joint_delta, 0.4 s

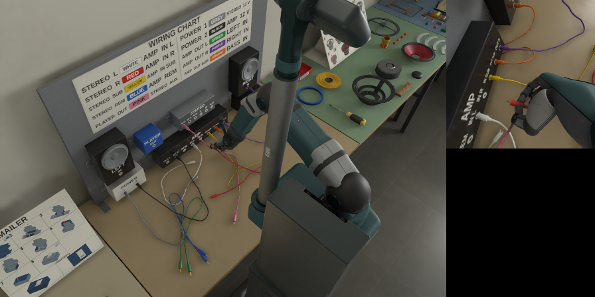R joints -80 68 89 -4 108, 138 623 65, -48 62 -63, 75 -8 -65, 1, tips 17 34 107, 20 54 109, 6 45 62. Torso joints 803. Base. Camera -557 -165 1326, 44 46 -77, 72 -69 0

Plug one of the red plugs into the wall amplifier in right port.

R495571360570495499t501512493i502487492m500500500 B500500500
